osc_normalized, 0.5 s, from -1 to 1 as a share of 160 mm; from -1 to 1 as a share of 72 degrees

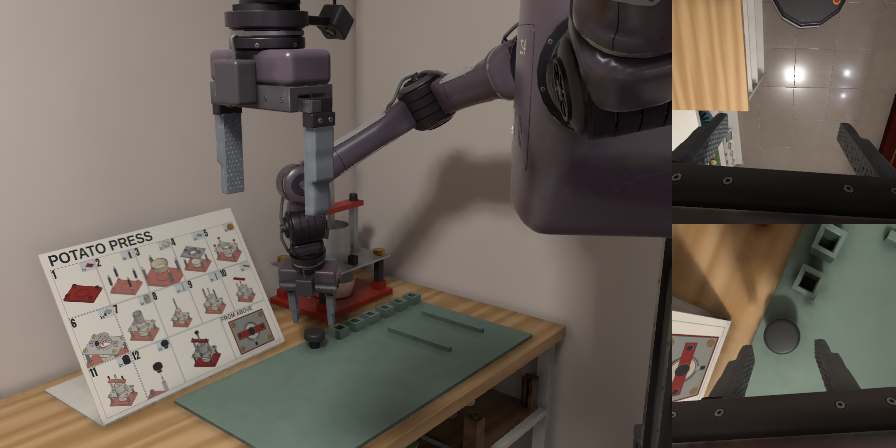R 468 -396 78, -2 -24 -97, -100 7 0, 60. L 377 278 482, 0 0 -100, -78 62 0, 110. Base. Camera 232 876 615, 14 -96 -26, -99 -14 -1

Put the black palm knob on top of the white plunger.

[0.010, -0.021, -0.076, -0.002, 0.003, -0.001, -0.09, -0.002, -0.001, 0.001, 0.000, 0.000, 0.000, -1.00, 0.000, 0.000, 0.000]
